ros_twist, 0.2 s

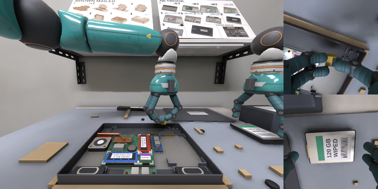R 473 -362 854, 0 0 -100, -100 0 0, 114, tips 0 -66 145, 12 65 147, -12 65 147. L 478 -69 850, 0 0 -100, 28 -96 -1, 8, tips 0 14 129, 12 -13 131, -12 -9 129. Base. Head 0 8. Camera 189 0 978, 99 0 -14, 0 -100 0

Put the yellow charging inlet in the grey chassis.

right_twist: {linear: {x: 0.000, y: 0.000, z: 0.000}, angular: {x: 0.00, y: 0.00, z: 0.00}}
right_gripper: {position: 0.114}
right_thumb: {thumb_x: 0.000, thumb_y: 0.000, thumb_z: 0.000}
right_index: {index_x: 0.000, index_y: 0.000, index_z: 0.000}
right_middle: {middle_x: 0.000, middle_y: 0.000, middle_z: 0.000}
left_twist: {linear: {x: 0.024, y: -0.170, z: -0.032}, angular: {x: -0.02, y: -0.01, z: -0.71}}
left_gripper: {position: 0.000}
left_thumb: {thumb_x: 0.000, thumb_y: 0.000, thumb_z: 0.000}
left_index: {index_x: 0.000, index_y: 0.000, index_z: 0.000}
left_middle: {middle_x: 0.000, middle_y: 0.000, middle_z: 0.000}
cmd_vel: {linear: {x: 0.000, y: 0.000}, angular: {z: 0.00}}
head: {pan: 0.00, tilt: 0.00}
